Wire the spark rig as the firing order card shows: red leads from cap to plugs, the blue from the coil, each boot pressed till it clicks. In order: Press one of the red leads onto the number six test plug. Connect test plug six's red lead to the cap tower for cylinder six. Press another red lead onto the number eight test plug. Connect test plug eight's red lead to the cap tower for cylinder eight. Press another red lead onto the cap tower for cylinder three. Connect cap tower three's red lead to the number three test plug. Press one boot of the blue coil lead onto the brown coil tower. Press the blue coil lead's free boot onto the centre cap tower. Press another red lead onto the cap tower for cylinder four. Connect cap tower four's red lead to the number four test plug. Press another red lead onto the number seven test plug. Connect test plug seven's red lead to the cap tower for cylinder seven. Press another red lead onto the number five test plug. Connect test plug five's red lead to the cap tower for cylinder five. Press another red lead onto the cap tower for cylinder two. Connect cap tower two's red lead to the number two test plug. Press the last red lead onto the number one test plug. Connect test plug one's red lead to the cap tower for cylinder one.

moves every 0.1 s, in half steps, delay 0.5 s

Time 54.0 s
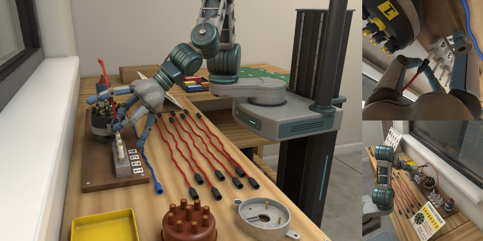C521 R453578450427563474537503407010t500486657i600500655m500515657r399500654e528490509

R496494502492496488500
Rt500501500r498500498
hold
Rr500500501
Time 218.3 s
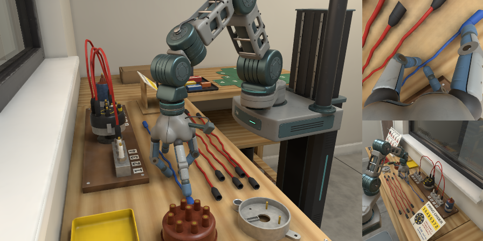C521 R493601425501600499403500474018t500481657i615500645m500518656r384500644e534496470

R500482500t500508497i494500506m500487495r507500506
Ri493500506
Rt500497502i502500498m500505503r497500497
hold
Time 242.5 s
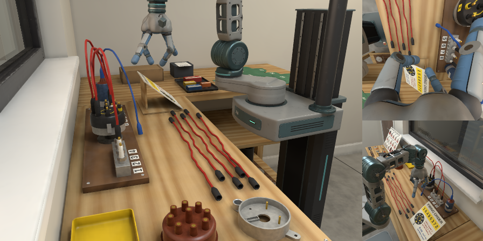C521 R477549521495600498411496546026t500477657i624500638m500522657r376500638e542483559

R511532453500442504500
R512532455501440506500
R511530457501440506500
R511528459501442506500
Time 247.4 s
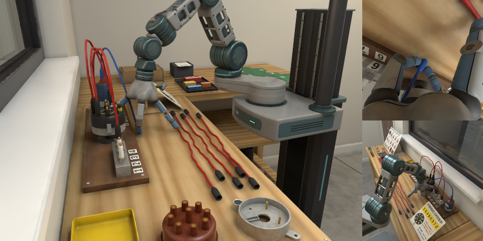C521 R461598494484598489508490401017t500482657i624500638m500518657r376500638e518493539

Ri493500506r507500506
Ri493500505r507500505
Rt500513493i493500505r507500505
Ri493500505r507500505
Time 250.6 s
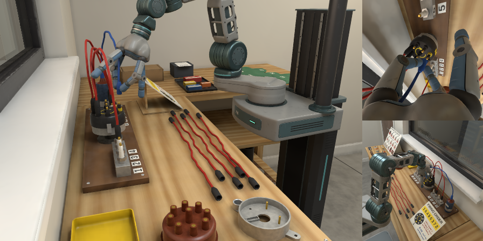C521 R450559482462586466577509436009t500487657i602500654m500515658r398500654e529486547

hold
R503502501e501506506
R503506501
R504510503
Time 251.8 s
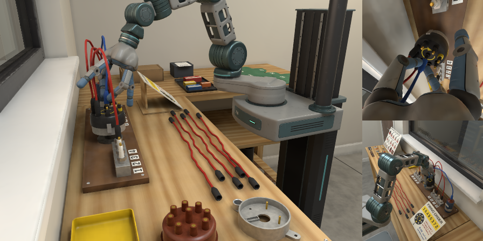C521 R442564476461586466576509436009t500487657i602500654m500515658r399500654e522489542

hold
hold
R499512498t500521487i501500499m500467477
R499520498t500528480m500457464
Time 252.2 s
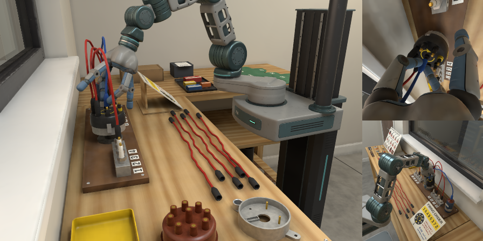C521 R442566476461586466576509436009t500487657i602500654m500515658r399500654e521490541

R500526500500500500500t500528479i499500500m500456463
R500526500t500528480i497500501r501500500
R500530500i496500502
R500534500r502500501
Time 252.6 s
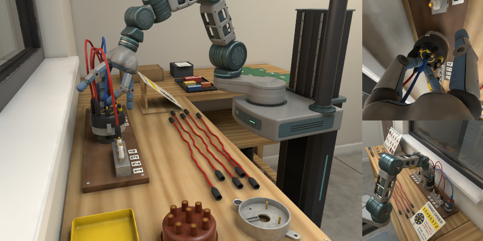C521 R442566476461586466576509436009t500487657i602500654m500515658r399500654e521490541

R500536500i498500501r503500501
R500538500
hold
hold
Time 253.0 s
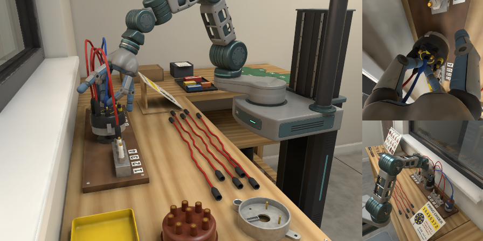C521 R442568476460585465576509436007t500488655i601500654m500514657r399500654e521490541

hold
R502514499502500499500
R502502499500500500500t500521486m500465474
R502502499t500508496m500487493
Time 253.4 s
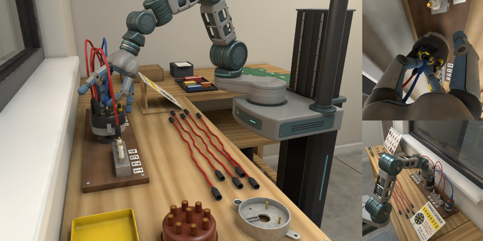C521 R441569476460584464576509436007t500488655i598500656m500514657r402500655e521490541

R500502500500500500500t500499500m500501500
Rt500497500m500503500
Rt500497500m500503500
hold
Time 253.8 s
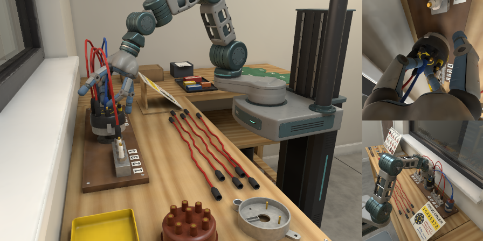C521 R441569476459584464576509436008t500488655i598500656m500514657r403500656e521490541

hold
Ri506500497m500502500r494500497
hold
hold
hold
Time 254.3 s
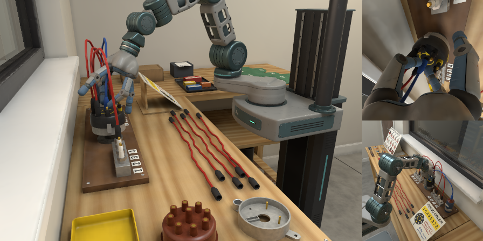C521 R441570476459584464576509436014t500484656i598500656m500518658r403500656e521490541

R502490499504500498500
R506478504508500494500m500502500
R519468517516500488500t500499501i506500496m500501500r493500496
R539464535523500483500i509500495r491500495
R559466554524500482500t500498501i512500492r489500493
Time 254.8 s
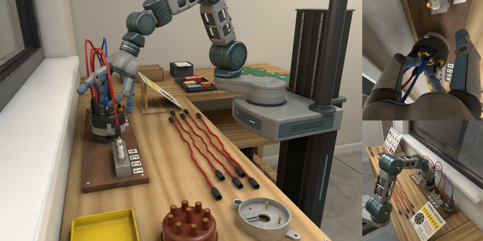C521 R441570476459584464576509436016t500484656i603500653m500519657r398500653e521490541

R576472566524500482500i512500491r488500492
R584478573521500483500t500498501r489500492
R585478575516500488500t500502501i508500493m500496500r491500492
R588478578514500491500t500507497i504500496m500488495r497500497
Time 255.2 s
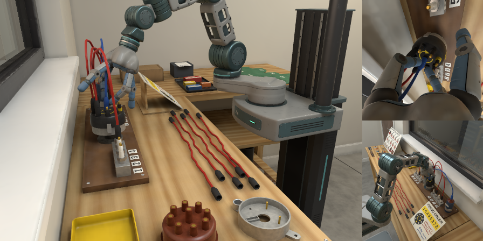C521 R443566478464588470577510436018t500483656i605500652m500520658r396500652e522489541

R590484577510504493500t500502500i504500496m500497500r497500497
R578516560508514489500t500509495i499500500m500487493r501500501
R562546541507528486500t500498501i501500499m500503502r498500499
R542556522504542485500i501500499
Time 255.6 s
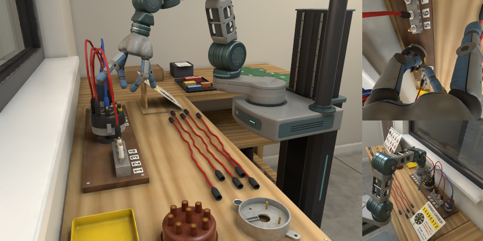C521 R458560491475595484578510438020t500481657i619500643m500520658r381500643e530485546

R528546513499554489500t500495503
R522536509498560492500
R517530507497560493500
R513528505496560495500
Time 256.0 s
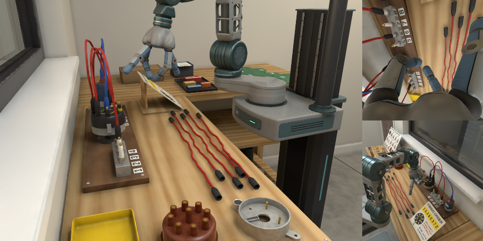C521 R477558506480598492576510435007t500487656i623500639m500512655r377500639e543483558

R513526505496560495500
R513522505496560495500
R512520506496560495500
R512520506496560497500
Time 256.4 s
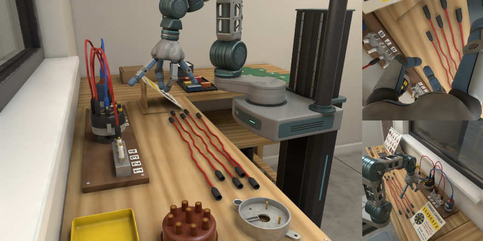C521 R483567510485599498552506415013t500484657i624500638m500515657r376500638e543483558

R512520506498560496500
R511518504498560496500
R509518505496560497500
R508518503497560499500
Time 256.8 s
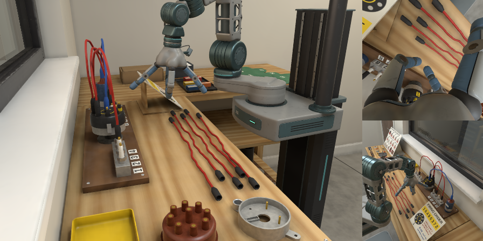C521 R487574511489599501505501400013t500484658i624500638m500516657r376500638e542483557

R509516505499560498500
R508516503499558498500e491504500
R508514503497554499500
R509512505497548499500
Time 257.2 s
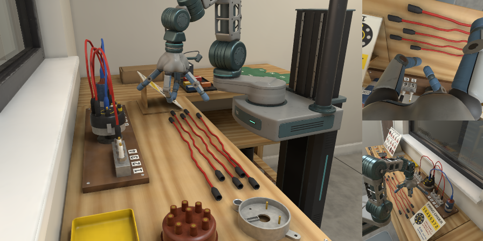C521 R489578512492600503461500408013t500484658i624500638m500516657r376500638e541483556

R505510502499542498500
R504510500499540498500
R506510504500536500500
R504506503500522500500
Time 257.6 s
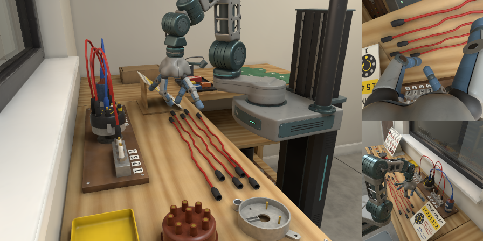C521 R491582513495600504425499433013t500484658i624500638m500516657r376500638e540483555

hold
hold
hold
R497516495500502500500
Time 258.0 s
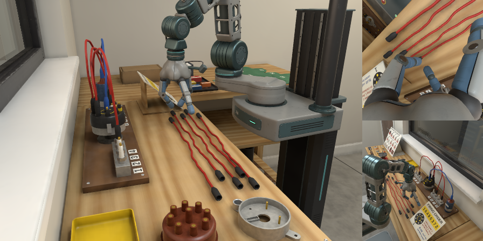C521 R493584513497600505408499462013t500484658i624500638m500516657r376500638e539484554

R493532490501504497500
R489546487
R489550487500502500500
R494548492
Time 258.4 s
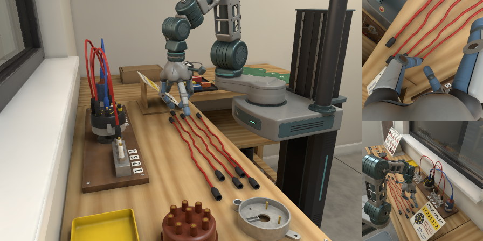C521 R493585514498600505404499471013t500484658i624500638m500516657r376500638e539484554

R496540495
R499530498
R500520500
R501510502
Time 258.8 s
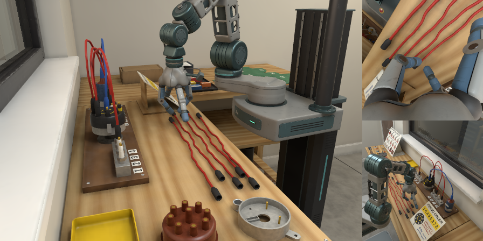C521 R492591512499600505404501473013t500484658i624500638m500516657r376500638e535485550

hold
Rt500505500m500496500
hold
Rt500505500m500495500
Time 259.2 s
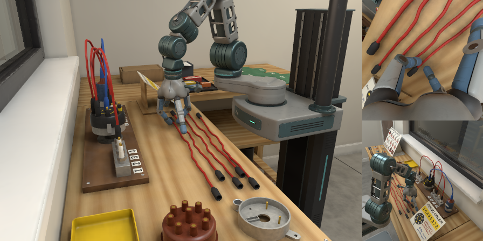C521 R491600511499600505404500473013t500484658i624500638m500516657r376500638e530487545

Rt500505500m500496500
Rt500505500m500495500
R500504500t500506500m500494500
Rt500507499m500493499
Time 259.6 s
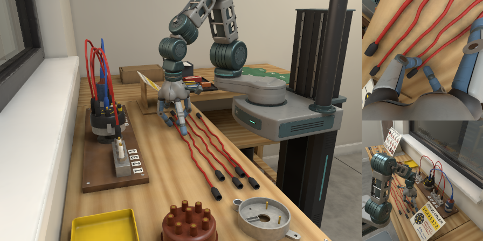C521 R491601511499600505404500473011t500485657i624500638m500515657r376500638e529487544

Rt500504498m500495498
Rt500509495i498500502m500489494r501500501
Rt500512493i495500504m500484491r505500505
R501502493i493500506r507500506
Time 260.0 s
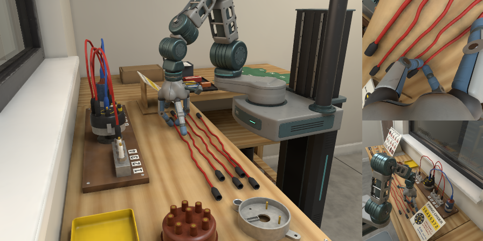C521 R491601511499600505404500473003t500490658i624500638m500512658r376500638e529487544

R501496479i493500505r507500506
R501492464500498500500i493500505r507500505
R501496455500496500500i493500505r507500505
R502502457i493500505r507500505
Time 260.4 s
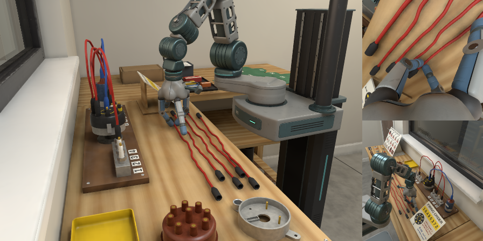C521 R491600511499600505404500473002t500491659i624500638m500511659r376500638e530487545

R502508466i493500504r507500505
R500508478t500510495i497500502m500486493r504500502
Rt500500497i506500496m500497496r495500496
Rt500490498i512500492m500508498r486500489
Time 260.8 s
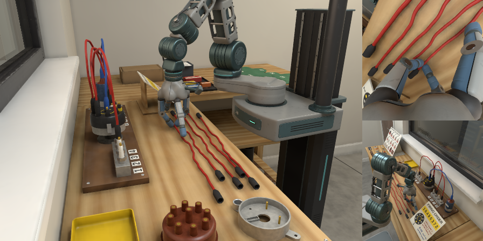C521 R491600507499600505404500473002t500491659i615500645m500511659r384500645e529487543

Rt500486499m500512499r486500490
Rt500486500i508500494m500513500r490500492
Rt500490500i506500495m500511500
Rt500494500m500508500r498500498
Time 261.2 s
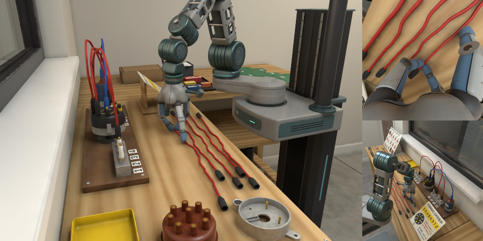C521 R491600500499600505404500472002t500491659i608500649m500511659r392500651e527488537

hold
Rt500501499m500498499
Rt500506498i496500503m500491497r503500502
Rt500508497i493500506m500488496r507500506
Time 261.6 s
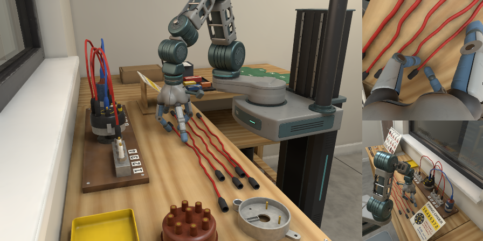C521 R491601499499600505404500472019t500480657i619500643m500518657r379500641e527488537

Rt500506498
Rt500498502i504500497m500504503r497500497
Rt500496502i505500496m500504502r495500496
Rt500497502i505500495m500506503r495500495
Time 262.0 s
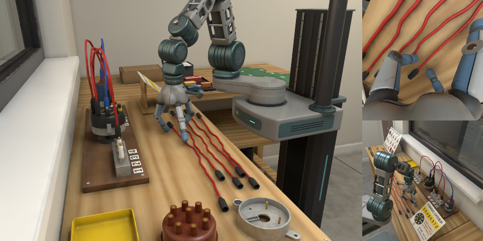C521 R491601499499600505404500472035t500473657i623500639m500527657r376500638e527488537

Rt500501500i501500499m500499500r499500499
R500490500t500504499i496500503m500494498r504500503
R501474502t500498501i501500499m500502501r499500499
R500464513t500498501r498500498
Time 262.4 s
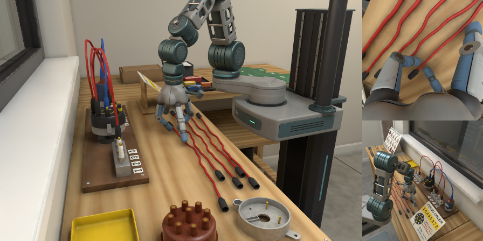C521 R491601499499600505404500472019t500480655i619500643m500517654r381500643e527488537

R499466536499500503500
R499474549t500501500m500500501r499500499
R500486551504500500500t500504499i498500502m500494498r503500503
R498496537t500501500i501500500m500499500r500500501
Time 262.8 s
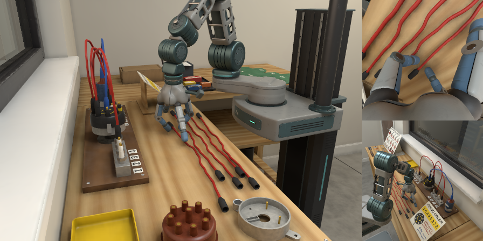C521 R491600499499600505404500472022t500478656i622500640m500519656r378500640e527488537

Rt500503499i498500502m500495498r502500502
R500500504t500499500i501500499m500500501r499500499
Rt500503499i498500502m500496498r501500501
Rt500505498i493500506m500492497r505500504
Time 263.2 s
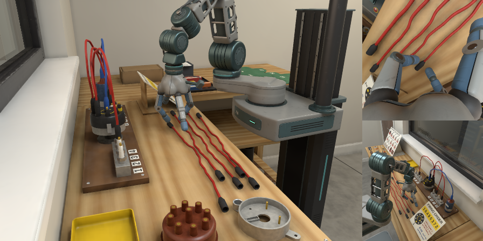C521 R491593506497600504404498472027t500477657i623500638m500523657r376500638e532485545

R497504495499496498500t500499500i501500499m500501500r499500499
R492510488496488497500t500501500i501500499m500496499r501500500
R486518485495486498500t500498501i504500496m500502501r497500497
R487524486497492499500t500505498i498500501m500494497r502500502
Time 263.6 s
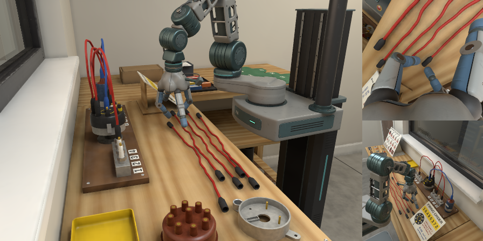C521 R491593510498600506404500471020t500480656i623500639m500518656r378500640e533485547

R493528490499496498500t500509495i493500505m500487493r504500504
R497526493t500510495m500485492r507500505
R499520498t500496504i505500496m500509505r496500496
R501516502t500495503i505500496m500507505r496500496
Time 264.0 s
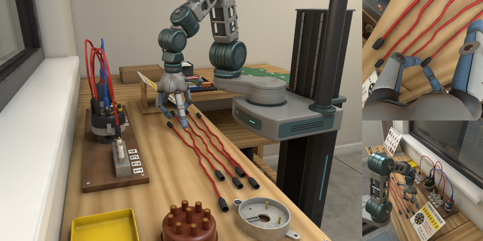C521 R490594509499600505405500468015t500481656i621500641m500515655r379500640e532485546

R502516504t500495502i499500501m500511507r501500501
R502516504t500502499m500506505
Rt500508496i494500504m500500502r506500505
Rt500510495i493500505m500498501r507500505
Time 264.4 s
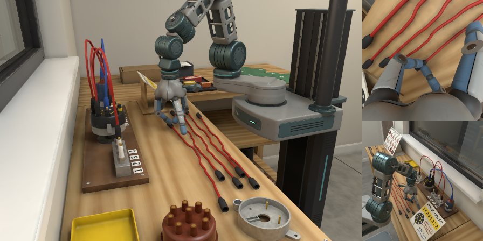C521 R488599507500600504407501464000t500489652i617500644m500504649r382500643e528487542

Rt500505498i493500505m500502504r507500505
R504512503500500500500t500500501i496500503m500510508r507500505
R501510502t500498501i497500502m500513509
Ri499500501r501500500
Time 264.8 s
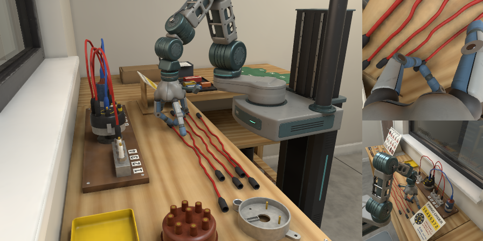C521 R488600507499600503407500464000t500484655i619500642m500502647r381500643e527487542

Rt500501500i501500500r497500498
R500500500i502500499m500512509
Rt500503499i501500500m500511509r498500499
Rt500503498i499500501m500509507r501500501
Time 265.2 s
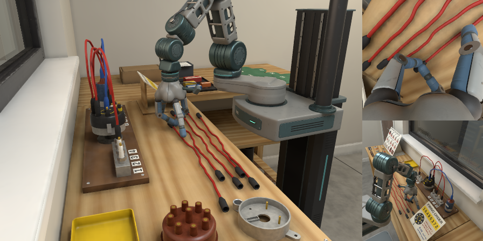C521 R488601507499600504407501463000t500486655i611500648m500498645r389500648e527487542

Rt500504498i497500502m500506506r503500502
R500500500t500504498i499500500m500505505r504500502
Rt500504498i499500501m500505504r503500502
Rt500505497i497500502m500503503r504500502
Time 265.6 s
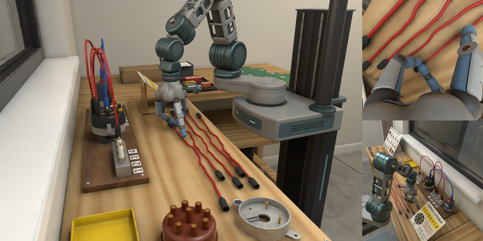C521 R489600507499600503407501463000t500485656i612500648m500499646r389500648e528487542

Rt500506497m500501502r504500502
R500500500t500507497i499500501m500500502r505500503
Ri498500501m500500501r504500502
Rt500507496m500499500r504500502
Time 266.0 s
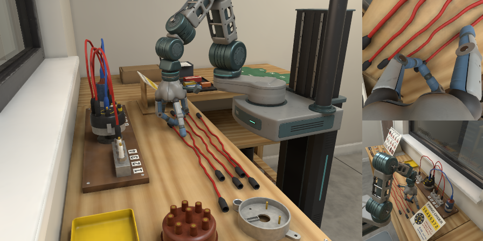C521 R488600507499600503407500463000t500486655i610500649m500499647r391500649e528487542

Rt500508496i499500501m500498499r504500502
Ri497500502r504500502
Rt500506496i498500501m500501499r501500501
Rt500499499i506500496m500509504r490500495
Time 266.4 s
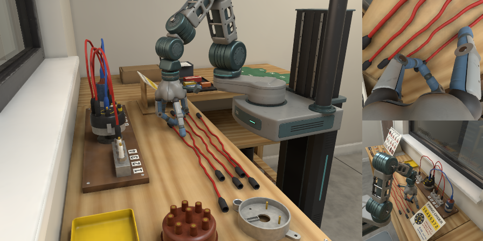C521 R488600507499600503407500463000t500487655i608500651m500499648r395500652e528487542

Rt500492502i514500490m500520508r482500489
Rt500489503m500523509r480500486
Ri509500493m500524510r484500488
Ri508500493m500523510
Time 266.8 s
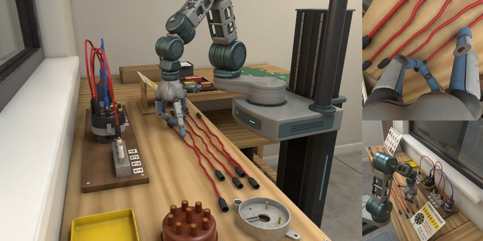C521 R488600507499600504407500464000t500487655i606500652m500499648r400500654e528487542

R500502500t500499501m500511505
R498494501t500501500i504500496m500500501
R498488501t500501500m500495499
R499482503t500501500
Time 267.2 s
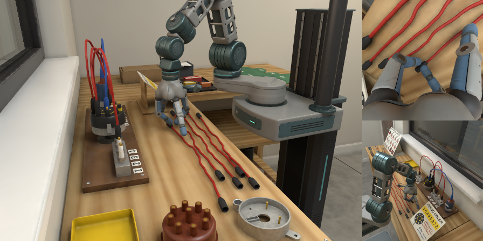C521 R489599507499600503407500464008t500480656i616500645m500508650r385500646e528487543

R501482502m500496499
R500490500t500501500
hold
hold
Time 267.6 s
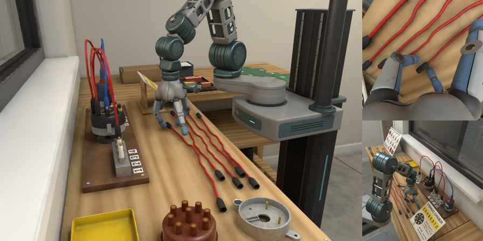C521 R488599507499600503407500463033t500477658i623500639m500528659r376500638e528487542

hold
R497506499500498500500t500502499m500497499
R496512497t500506497i498500502m500490495r502500501
R495516498500496500500t500502499i500500501m500496498r501500500
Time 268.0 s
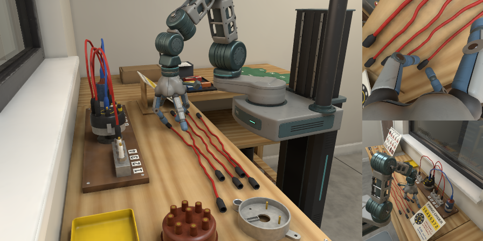C521 R488596507499600503407500464026t500478658i624500638m500523658r376500638e529486544

R495518498500494500500t500506498i497500503m500491496r503500503
R495518498t500509496i493500506m500486493r505500504
R496514497498498501500t500510495m500485492r507500505
R500508500498498501500t500504498i493500505m500493497r507500505
